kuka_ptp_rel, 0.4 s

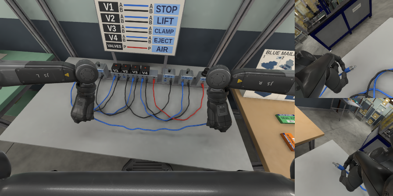R joints 99 58 -112 123 -71 100 57, 259 -291 963, 8 -12 -99, -99 -16 -6, 0, tips 18 38 106, 19 54 107, 7 45 63, -10 43 56, -22 41 51. L joints 101 51 -114 118 -72 98 50, 296 271 963, 12 9 -99, 95 -30 9, 0, tips 18 -38 106, 21 -54 108, 6 -45 62, -10 -43 55, -22 -42 51. Torso joints 343. Base. Head 0 54. Camera 70 0 1424, 58 0 -82, 0 -100 0

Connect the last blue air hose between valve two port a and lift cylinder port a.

R: PTP_REL {A1 0.81, A2 -14.29, A3 1.94, A4 -9.76, A5 -2.55, A6 3.54, A7 -6.48}
R: GRIP(0.5)
L: PTP_REL {A1 1.26, A2 -5.10, A3 1.80, A4 -6.89, A5 -9.88, A6 0.93, A7 -14.55}
L: GRIP(0.4)
L: SET_thumb({thumb_x 0.4, thumb_y -3.2, thumb_z -1.9})
L: SET_index({index_x 0.0, index_y 2.7, index_z -2.4})
SET_torso({t1 1.0})
